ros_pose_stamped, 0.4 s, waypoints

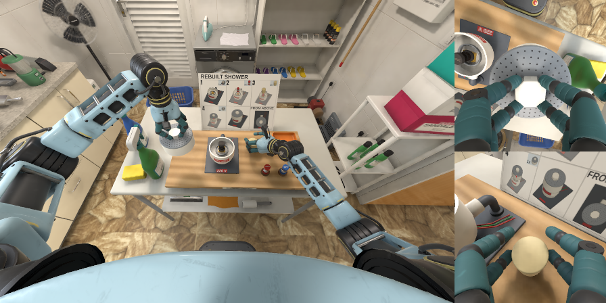R 583 -110 118, 66 48 -58, 59 -81 0, 40, tips 19 -28 131, 19 28 131, -19 30 131, -19 -31 131. L 495 197 274, 0 0 -100, -31 95 0, 21, tips 19 18 130, 19 -19 130, -19 -17 130, -19 17 130. Base. Head 1 56. Camera 126 1 702, 56 1 -83, 2 -100 0
right_pose: {position: {x: 0.5830, y: -0.1105, z: 0.1181}, orientation: {x: -0.847, y: -0.273, z: -0.433, w: 0.141}}
right_gripper: {position: 0.0397}
right_thumb: {thumb_x: 0.0186, thumb_y: -0.0281, thumb_z: 0.1309}
right_index: {index_x: 0.0186, index_y: 0.0278, index_z: 0.1312}
right_middle: {middle_x: -0.0186, middle_y: 0.0301, middle_z: 0.1313}
right_ring: {ring_x: -0.0186, ring_y: -0.0305, ring_z: 0.1311}
left_pose: {position: {x: 0.4952, y: 0.1969, z: 0.2736}, orientation: {x: 0.157, y: -0.988, z: 0.000, w: 0.001}}
left_gripper: {position: 0.0208}
left_thumb: {thumb_x: 0.0191, thumb_y: 0.0183, thumb_z: 0.1296}
left_index: {index_x: 0.0186, index_y: -0.0187, index_z: 0.1302}
left_middle: {middle_x: -0.0186, middle_y: -0.0169, middle_z: 0.1297}
left_ring: {ring_x: -0.0186, ring_y: 0.0171, ring_z: 0.1297}
base: {forward: 0.0000, left: 0.0000, turn_left: 0.000}
head: {pan: 0.016, tilt: 0.977}

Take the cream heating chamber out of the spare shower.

right_pose: {position: {x: 0.5821, y: -0.1103, z: 0.1114}, orientation: {x: -0.848, y: -0.273, z: -0.433, w: 0.139}}
right_gripper: {position: 0.0399}
right_thumb: {thumb_x: 0.0186, thumb_y: -0.0276, thumb_z: 0.1311}
right_index: {index_x: 0.0186, index_y: 0.0281, index_z: 0.1313}
right_middle: {middle_x: -0.0186, middle_y: 0.0151, middle_z: 0.1273}
right_ring: {ring_x: -0.0186, ring_y: -0.0160, ring_z: 0.1281}
left_pose: {position: {x: 0.4951, y: 0.1970, z: 0.2739}, orientation: {x: 0.157, y: -0.988, z: 0.000, w: 0.001}}
left_gripper: {position: 0.0059}
left_thumb: {thumb_x: 0.0179, thumb_y: -0.0043, thumb_z: 0.1191}
left_index: {index_x: 0.0216, index_y: 0.0193, index_z: 0.1062}
left_middle: {middle_x: -0.0156, middle_y: 0.0171, middle_z: 0.1087}
left_ring: {ring_x: -0.0156, ring_y: -0.0179, ring_z: 0.1087}
base: {forward: -0.0001, left: 0.0002, turn_left: 0.000}
